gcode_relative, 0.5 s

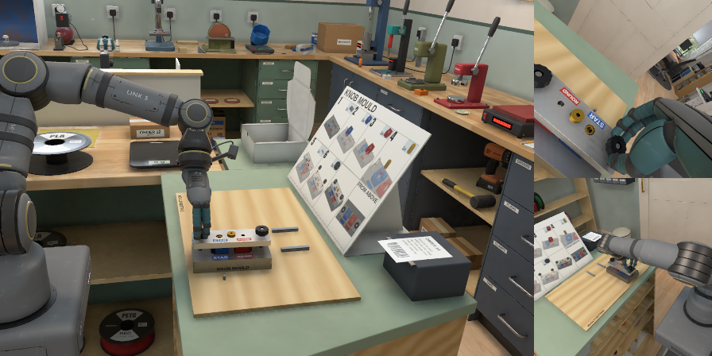R 399 31 938, 0 0 -100, -12 -99 0, 17, tips 8 24 104, 21 53 105, 5 56 105. Base. Camera 305 -785 1398, 24 89 -39, 97 -23 5

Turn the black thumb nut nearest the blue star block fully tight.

G91 G1 X-0.1 Y-0.9 Z0.8 A-0.1 B0.0 C-2.9 S2.8
M100 (thumb) 1.4 -6.5 4.7
M100 (index) -0.2 2.7 1.7
M100 (middle) -0.1 3.2 1.2
